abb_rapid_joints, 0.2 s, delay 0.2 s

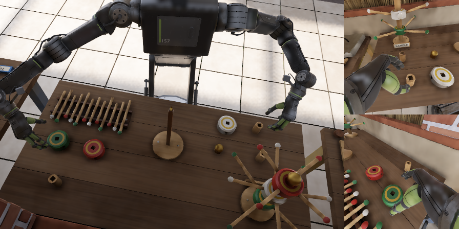R joints 21 60 -1 48 102 -85 -46, 411 -536 97, -15 49 -86, 95 31 1, 96, tips 15 -12 123, 23 106 124, 6 106 125, -10 40 66, -22 39 60. L joints -47 53 43 108 98 -55 -7, 309 431 108, 1 -51 -86, -100 -4 2, 55, tips 15 -12 124, 24 -82 126, 7 -82 125, -10 -40 66, -21 -39 59. Torso joints 427. Base. Camera 893 -44 1073, -52 3 -85, -2 100 5
T_ROB_R: MoveAbsJ [21.3,60.0,-1.3,47.5,102.0,-85.5,-46.2], vmax, fine, tool0;
T_ROB_R: g_MoveTo 96.0;
T_ROB_R: Set_thumb [15.1,-12.3,123.0];
T_ROB_R: Set_index [23.2,105.5,124.3];
T_ROB_R: Set_middle [5.9,106.3,125.3];
T_ROB_R: Set_ring [-9.8,40.1,66.1];
T_ROB_R: Set_little [-21.5,38.6,60.0];
T_ROB_L: MoveAbsJ [-47.4,52.7,42.5,108.0,98.2,-55.0,-7.0], vmax, fine, tool0;
T_ROB_L: g_MoveTo 55.3;
T_ROB_L: Set_thumb [15.3,-11.6,124.3];
T_ROB_L: Set_index [23.7,-81.7,125.6];
T_ROB_L: Set_middle [6.6,-82.2,125.1];
T_ROB_L: Set_ring [-10.0,-40.2,66.2];
T_ROB_L: Set_little [-21.3,-38.9,59.5];
Set_torso [426.5];
Set_base [0.0,0.0,0.0];

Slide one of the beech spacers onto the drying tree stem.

T_ROB_R: Set_thumb [14.9,-12.0,123.1];
T_ROB_R: Set_index [22.6,105.6,124.3];
T_ROB_R: Set_middle [5.5,106.3,125.3];
T_ROB_R: Set_ring [-9.9,40.1,65.9];
T_ROB_R: Set_little [-21.3,38.6,59.9];
T_ROB_L: MoveAbsJ [-45.1,51.5,34.7,107.7,95.1,-49.8,-7.8], vmax, fine, tool0;
T_ROB_L: g_MoveTo 55.6;
T_ROB_L: Set_thumb [15.4,-11.4,124.3];
T_ROB_L: Set_index [23.6,-81.9,125.7];
T_ROB_L: Set_middle [6.8,-82.2,125.2];
T_ROB_L: Set_ring [-10.0,-40.3,66.5];
T_ROB_L: Set_little [-20.6,-38.9,59.5];
Set_base [-0.2,0.2,0.0];
